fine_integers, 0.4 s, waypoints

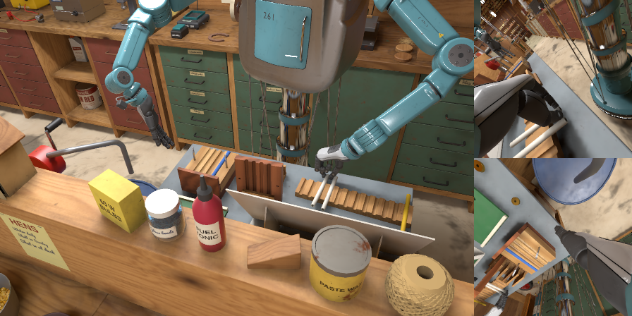R 475 -159 173, -35 89 -29, -6 -33 -94, 30, tips 55 104 74, 27 144 97, 4 153 102. L 270 272 26, 0 0 -100, -18 98 0, 0, tips 15 -35 124, 16 -57 126, 6 -44 72. Base. Camera 1099 591 835, -59 -49 -64, -59 80 -6
47548,-15922,17347,-18758,-1873,3830,2969,5526,10380,7410,2679,14375,9675,425,15324,10222,26971,27161,2648,2865,-31260,50,14,1530,-3511,12432,1590,-5679,12567,640,-4371,7193,0,0,0

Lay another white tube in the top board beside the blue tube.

47568,-15931,17335,-18757,-1873,3830,2967,5525,10384,7401,2669,14372,9680,402,15287,10256,26692,26132,5219,2864,-31260,46,0,1608,-4694,12072,1790,-4379,12167,642,-4378,6744,-9,3,0
